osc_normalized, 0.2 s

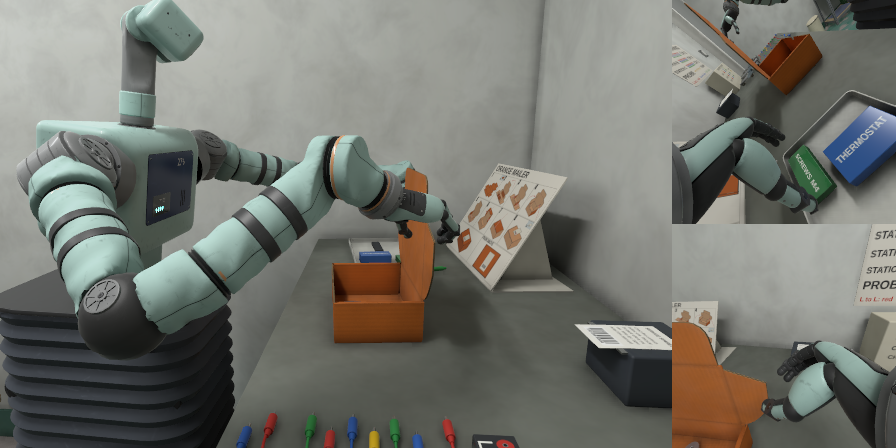R 591 -183 216, 11 73 -68, 99 -12 3, 35, tips 13 15 104, 17 63 105, 3 63 105. L 583 365 62, 0 -1 -100, -19 98 -1, 79, tips 13 6 104, 18 -85 105, 4 -86 105. Base. Camera 537 -852 368, -12 97 -20, 99 12 0

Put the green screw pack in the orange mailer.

[0.000, 0.000, 0.000, 0.000, 0.000, 0.000, 0.11, 0.000, 0.000, 0.000, 0.000, 0.000, 0.000, 0.000, 0.000, 0.000, -0.001, 0.002, -0.168, 0.000, 0.001, 0.014, -0.97, 0.000, 0.000, 0.000, 0.000, 0.000, 0.000, 0.000, 0.000, 0.000, 0.000, 0.000, 0.000]
